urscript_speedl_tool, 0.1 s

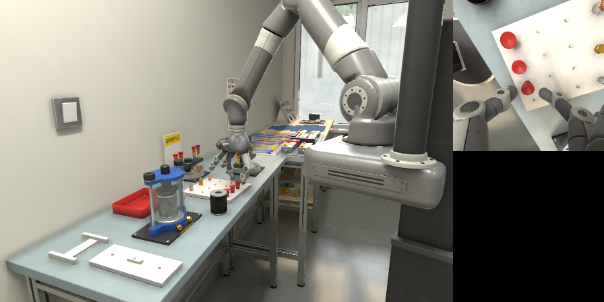R 34 342 1060, -2 100 2, -64 -3 77, 36, tips 0 -31 175, 30 125 157, 0 28 178, -30 125 157. Base. Camera 1257, -1 22 98, 100 3 0

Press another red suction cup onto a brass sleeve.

speedl(in_tool([0.000, 0.001, 0.056, 0.00, 0.00, 0.00]), a=5)
rq_move(194)
set_thumb([0.000, 0.000, 0.000])
set_index([0.000, 0.000, 0.000])
set_middle([0.000, 0.000, 0.000])
set_ring([0.000, 0.000, 0.000])
set_base([0.000, 0.000, 0.00])
